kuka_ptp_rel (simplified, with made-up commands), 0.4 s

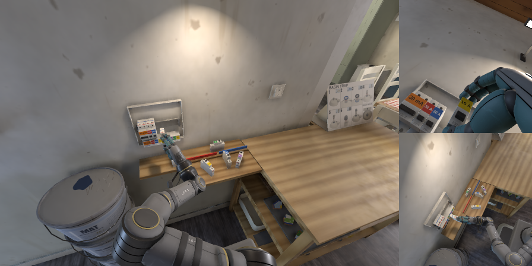R joints -66 67 -62 124 31 -96 53, 551 128 1066, 91 40 -7, 7 0 100, 40, tips 13 12 105, 17 65 105, 3 65 105. Torso joints 541. Base. Head -17 38. Camera 22 135 1526, 75 -23 -62, -29 -96 0

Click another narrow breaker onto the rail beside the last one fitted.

PTP_REL {A1 2.17, A2 2.05, A3 1.85, A4 -4.26, A5 3.66, A6 -2.57, A7 -2.29}
GRIP(25.8)
